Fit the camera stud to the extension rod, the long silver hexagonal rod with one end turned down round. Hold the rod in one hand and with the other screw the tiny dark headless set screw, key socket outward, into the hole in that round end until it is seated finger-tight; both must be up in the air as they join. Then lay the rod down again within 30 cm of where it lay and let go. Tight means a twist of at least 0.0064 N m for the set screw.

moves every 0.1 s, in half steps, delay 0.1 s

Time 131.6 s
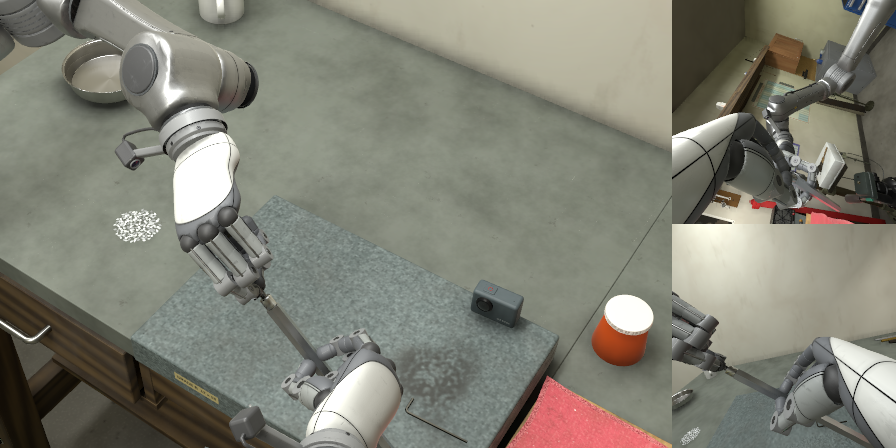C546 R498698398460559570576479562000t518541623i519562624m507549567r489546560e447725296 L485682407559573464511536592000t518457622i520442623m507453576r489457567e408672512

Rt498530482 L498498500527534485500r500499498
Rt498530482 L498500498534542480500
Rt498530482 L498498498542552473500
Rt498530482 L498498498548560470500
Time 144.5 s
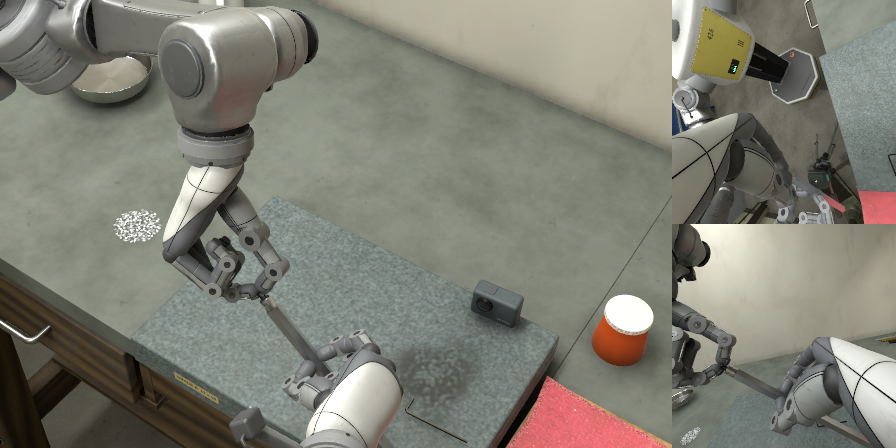C546 R498698398460559570576479562000t518541623i519562624m507549567r489546560e447725296 L485682406558572462576435494000t519456622i519441623m507452567r489454560e418657473

Rt497530482 L496500501555564467500
Rt497530482 L498500502555564467500
Rt497530482 L498500502555564465500
Rt497530482 L498500502555564465500e472464495
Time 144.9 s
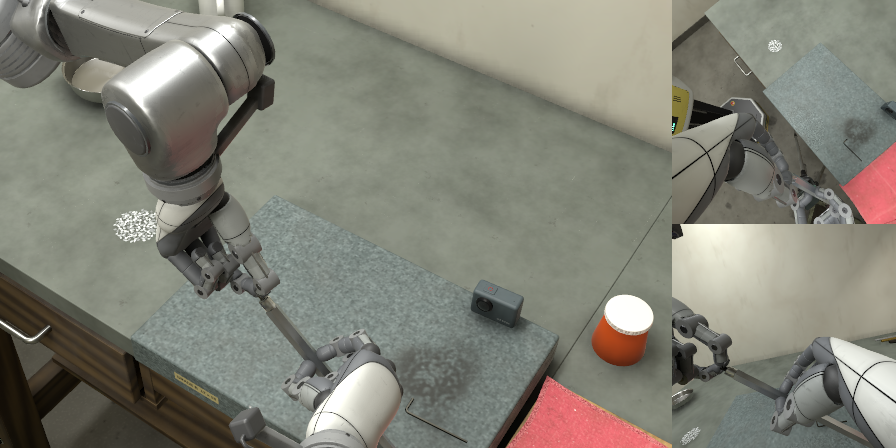C546 R498698398460559570576479562000t518541623i519562624m507549567r489546560e447725296 L485682406558572463543434439000t519456623i519441623m507451567r489454560e413650469

Rt497530482 L496500501553564467500t500492496i501506497
Rt497530482 L496500501553564467500
Rt497530482 L497500504553564467500t500492496
Rt497530482 L497500504553564467500t500492496
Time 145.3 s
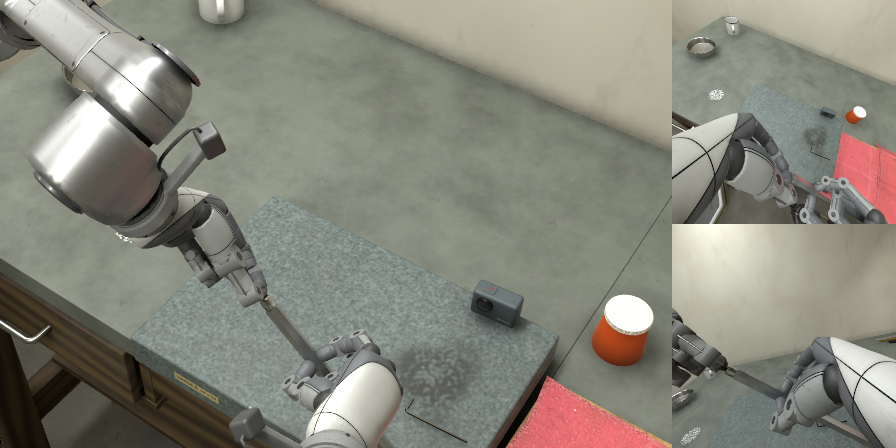C546 R498698398460559570576479562000t518541623i519562624m507549567r489546560e447725296 L485682406559572463493459409000t519456622i519441623m507451567r489454560e407643472

Rt497530482 L497500504553564467500t500491497
Rt497530482 L498498502553564467500t500491497i501506498
Rt497530482 L498498502553564467500t500491497
Rt497530482 L498500502550564469500t500492496e476496544
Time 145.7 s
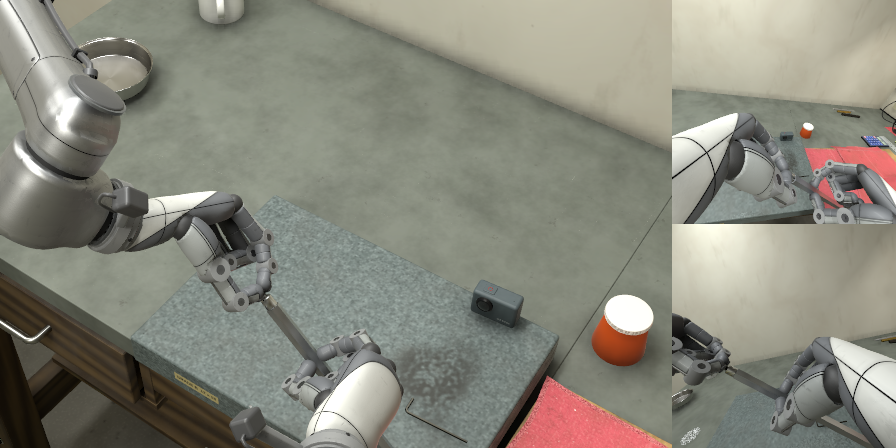C546 R498698398460559570576479562000t518541623i519562624m507549567r489546560e447725296 L485682406559572464446502416000t519456623i519440623m507451567r489454560e401640480

Rt497530482 L498500502550564469500t500492496
Rt497530482 L497500504551564467500t500492496
Rt497530482 L497500504551564467500t500492496
Rt497530482 L499500504550564469500t500492496
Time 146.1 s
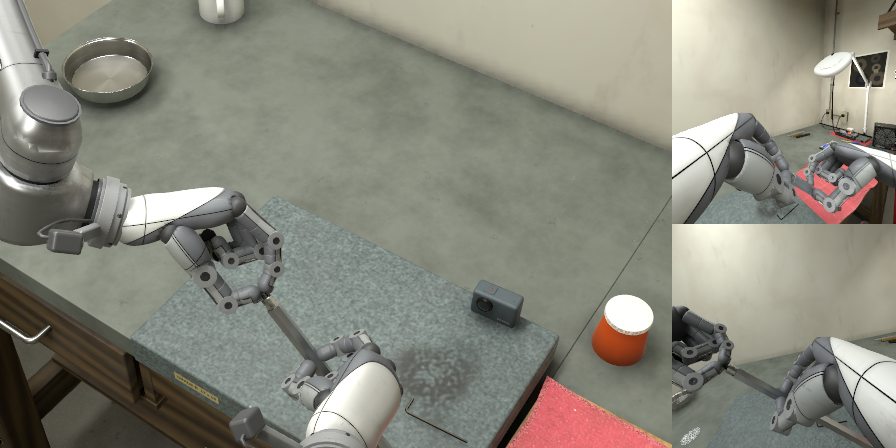C546 R498698398460559570576479562000t518541623i519562624m507549567r489546560e448725296 L485682407559573464421543457000t519456622i519440624m507451567r489454560e396641491

Rt497530482 L500500502550564469500t500492496e484520556
Rt497530482 L500500502548564468500t500492496
Rt497530482 L498498502548564468500t500492496
Rt497530482 L499498504550564469500t500492496e477492516
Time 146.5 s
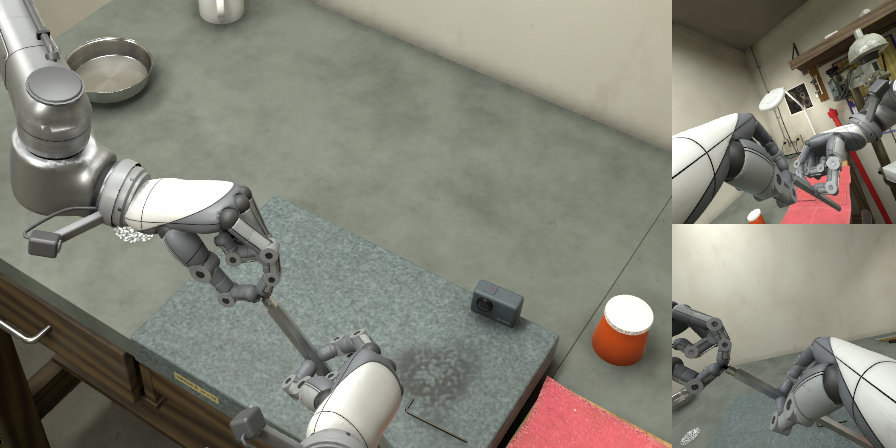C546 R498698398460559570576479562000t518541623i519562624m507549567r489546560e447725296 L485683406559573465427567515000t519456622i519440624m507451567r489454560e391644501

Rt497530482 L500498502550566469500t500491496
Rt497530482 L500496500546562470500t500491496
Rt497530482 L500496500542556473500t500492496
Rt497530482 L502498502535546478500t500492496
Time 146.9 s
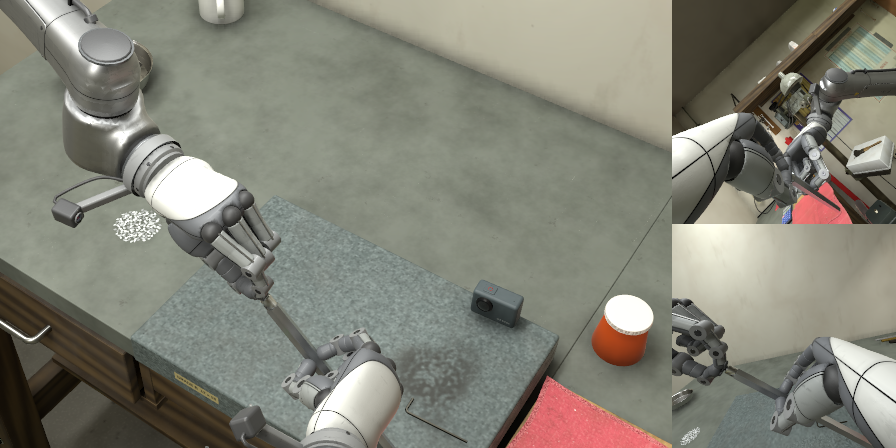C546 R498698399460559570576479562000t518541623i519562624m507549567r489546560e447725296 L485683407559572464461565566000t519456622i519440624m507451567r489454560e385635495

Rt497530482 L502498502530536483500t500492496
Rt497530482 L502498502521524487500t500492496e512496478
Rt497530482 L500496502514516492500t500491497
Rt497530482 L498496502507508497500t500491497
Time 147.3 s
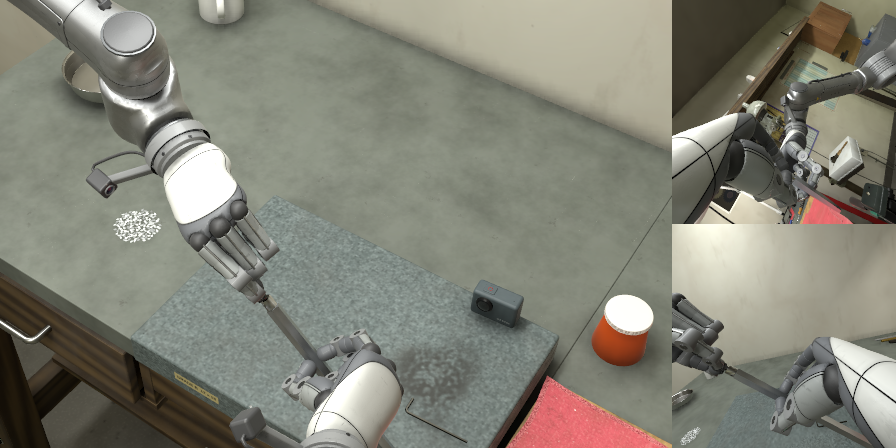C546 R498698398460559570576479562000t518541623i519562624m507549567r489546560e448725296 L485683407559572464486553584000t519456622i519440624m507451567r489454560e385633490

Rt497530482 Lt500491496
Rt497530482 Lt500492496
Rt497530482 Lt500492496
Rt497530482 Lt500492496
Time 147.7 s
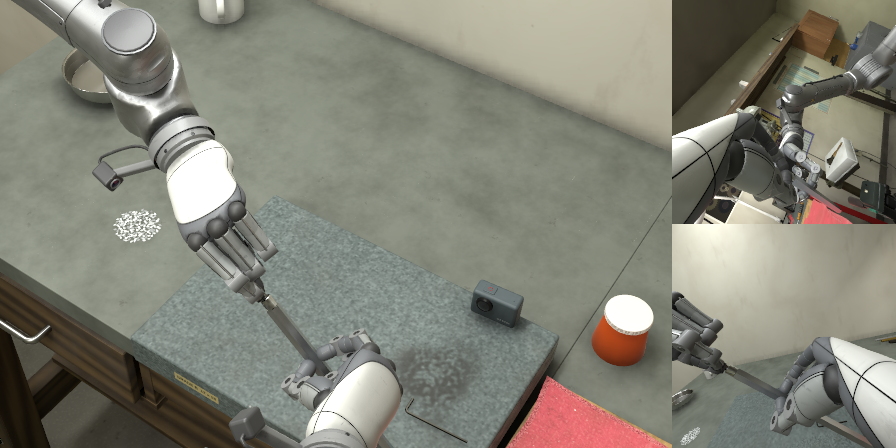C546 R498698398460559570576479562000t518541623i519562624m507549567r489546560e447725296 L485682407559573464489551585000t519456622i519440624m507451567r489454560e385632489

Rt497530482 Lt500496499i501503499
Rt497530482 Lt500501500i500500501
Rt497530482 Li500499500
Rt497530482 Lt500501500
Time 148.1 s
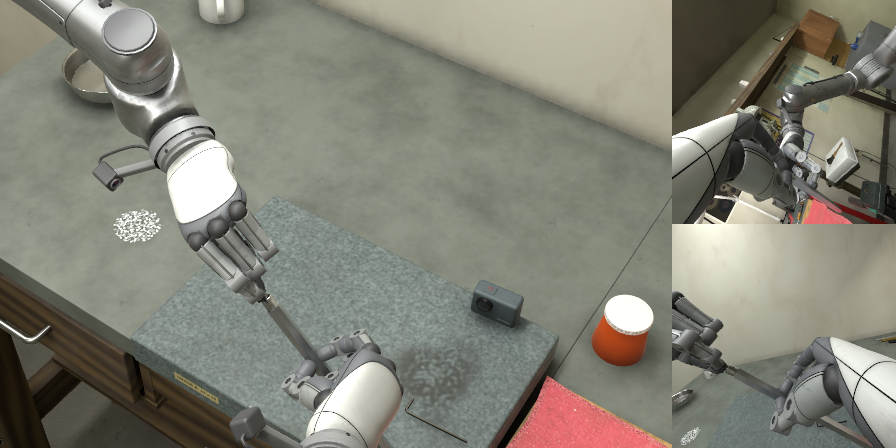C546 R498698398460559570576479562000t518541623i519562624m507549567r489546560e447725296 L485682407559573464489551585000t518457622i519440624m507451567r489454560e385632489

Rt497530482 Lt500501500i500498500
Rt497530482 Lt500502500i500498500
Rt497530482 Lt499506500i499494500m500500501r500501501
Rt497530482 L498498502t498511500i498492500m500501506r500502505
Rt497530482 Lt498511500i498490500m500502508r500501506
Rt497530482 Li499494500m500502508r500501506
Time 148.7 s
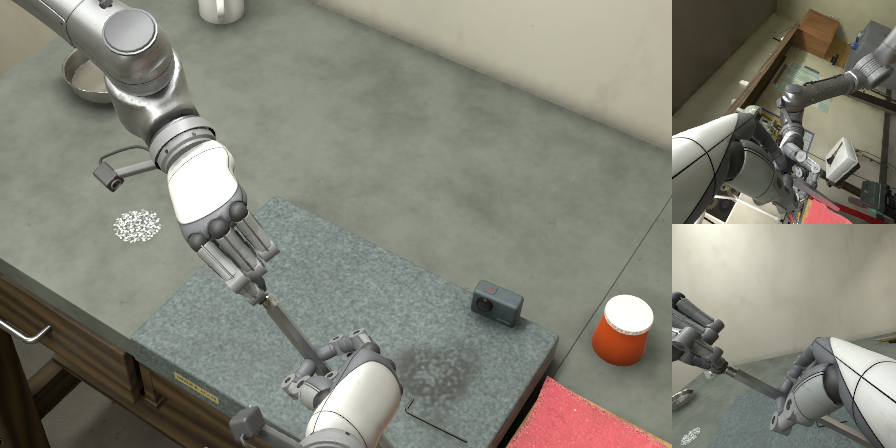C546 R498698398460559570576479562000t518541623i519562624m507549567r489546560e447725296 L486682407559573464488551585007t517465622i518432624m507452571r489455563e385632489

Rt497530482 Li500498500m500500506r500501506
Rt497530482 Lm500500504
Rt497530482 Lm500500503r500501503
Rt497530482
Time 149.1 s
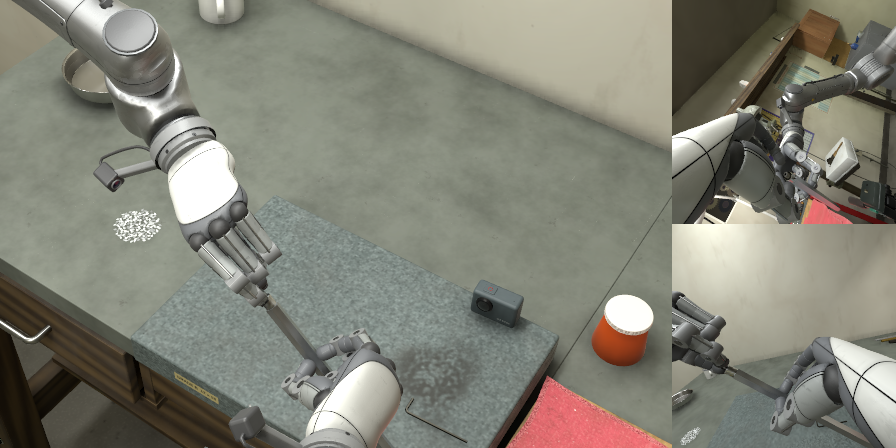C546 R498698398460559570576479562000t518541623i519562624m507549567r489546560e447725296 L486682407559573464488551585014t516470622i518428624m507453579r489456570e385632489

Rt497530482 L495496503498498502500r500500501
Rt497530482 L493494503493492503500
Rt497530482 L491492504484480509500
Rt497530482 L491492504473468515500
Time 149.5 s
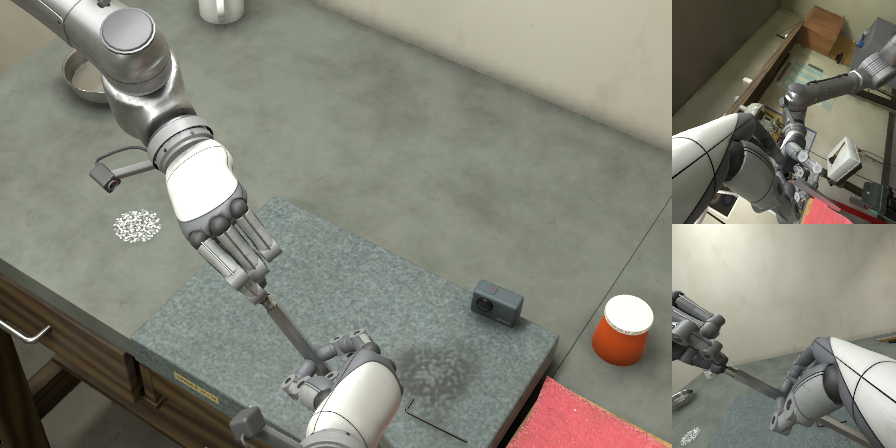C546 R498698398460559570576479562000t518541623i519562624m507549567r489546560e447725296 L485682407559573464481555581013t516471622i518428624m507453580r489457571e384632490

Rt497530482 L491492503462454521500
Rt497530482 L493496503452442530500
Rt497530482 L495500505445432535500e545568565
Rt497530482 L497500508440424538500
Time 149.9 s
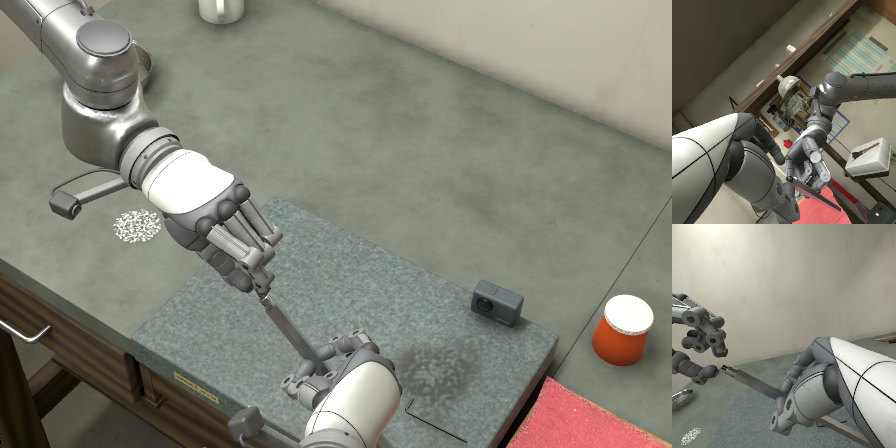C546 R498698398460559570576479562000t518541623i519562624m507549567r489546560e447725296 L484681407558573464442568545013t516471622i518428624m507453580r489457571e387640501

Rt497530482 L497496504436420539500e545526490
Rt497530482 L494496499434418539500
Rt497530482 L495496495436418537500
Rt497530482 L496498497438418538500e531480420
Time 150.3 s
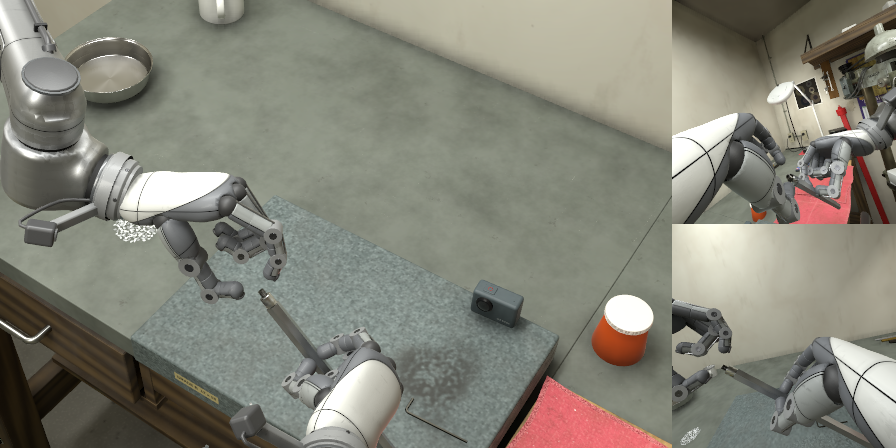C546 R498698399460559570576479562000t518541623i519562624m507549567r489546560e448725296 L484681408558572463419551472013t516471622i518428624m507453580r489457571e394642496

Rt497530482 L498498498438420540500
Rt497530482 L498498500436420539500
Rt497530482 L498498500436418539500
Rt497530482 L500498500436418541500
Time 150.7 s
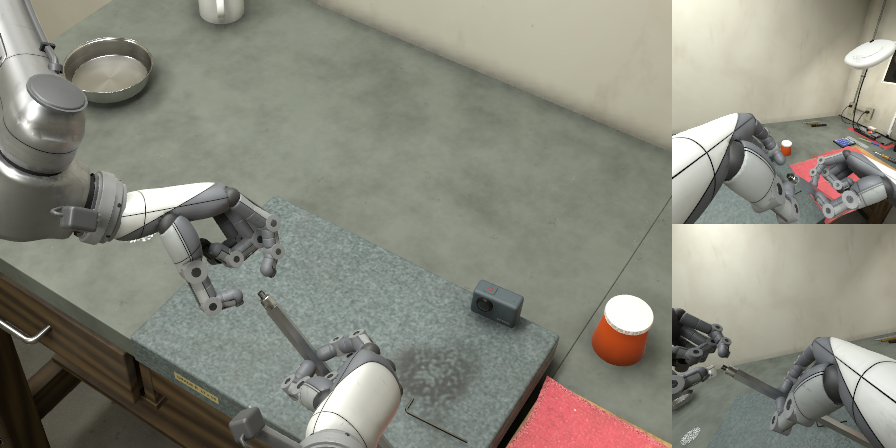C546 R498698398460559570576479562000t518541623i519562624m507549567r489546560e448725297 L484681407559572463444503417013t516471622i518428624m507453580r489457571e401641481

Rt497530482 L500496498436420541500
Rt497530482 L500496500436420539500
Rt497530482 L500496500436418539500e538526456
Rt497530482 L500496500436420539500
